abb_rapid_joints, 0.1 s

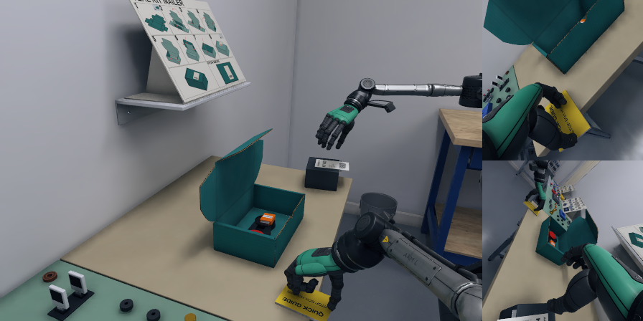R joints 80 86 -77 102 135 -57 -78, 465 -307 174, 26 20 -94, 22 94 26, 76, tips 15 1 125, 21 92 126, 4 93 126, -13 93 122, -28 94 108. L joints 65 76 -88 135 32 -55 62, 391 196 21, 1 1 -100, -97 24 0, 57, tips 16 -10 125, 24 -82 126, 6 -83 126, -10 -40 66, -21 -39 60. Torso joints 291. Base. Camera 301 741 521, 39 -84 -37, -90 -43 1
T_ROB_R: MoveAbsJ [79.5,86.0,-77.2,102.1,134.8,-56.5,-78.4], vmax, fine, tool0;
T_ROB_R: g_MoveTo 76.3;
T_ROB_R: Set_thumb [14.5,1.2,124.7];
T_ROB_R: Set_index [21.0,92.4,125.8];
T_ROB_R: Set_middle [3.7,92.5,125.6];
T_ROB_R: Set_ring [-12.5,92.7,121.6];
T_ROB_R: Set_little [-27.8,93.8,107.5];
T_ROB_L: MoveAbsJ [65.3,76.4,-88.4,135.0,32.2,-54.7,62.1], vmax, fine, tool0;
T_ROB_L: g_MoveTo 57.3;
T_ROB_L: Set_thumb [15.7,-10.2,125.0];
T_ROB_L: Set_index [23.6,-82.3,125.8];
T_ROB_L: Set_middle [6.2,-82.9,125.5];
T_ROB_L: Set_ring [-9.5,-40.2,66.1];
T_ROB_L: Set_little [-21.1,-39.1,59.7];
Set_torso [290.5];
Set_base [0.0,0.0,0.0];

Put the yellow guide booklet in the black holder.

T_ROB_R: MoveAbsJ [79.6,85.8,-77.2,102.0,134.7,-56.6,-78.3], vmax, fine, tool0;
T_ROB_R: Set_thumb [14.6,0.4,124.6];
T_ROB_R: Set_index [21.0,92.5,125.7];
T_ROB_R: Set_middle [3.7,93.2,125.5];
T_ROB_R: Set_ring [-12.5,92.8,121.6];
T_ROB_R: Set_little [-27.9,94.1,107.3];
T_ROB_L: MoveAbsJ [66.0,74.9,-88.3,133.6,36.3,-56.8,60.2], vmax, fine, tool0;
T_ROB_L: g_MoveTo 56.4;
T_ROB_L: Set_thumb [17.7,-10.2,125.0];
T_ROB_L: Set_index [23.8,-82.3,125.9];
T_ROB_L: Set_middle [5.8,-80.5,125.9];
T_ROB_L: Set_little [-20.9,-39.1,59.8];
Set_base [0.0,-0.2,0.0];
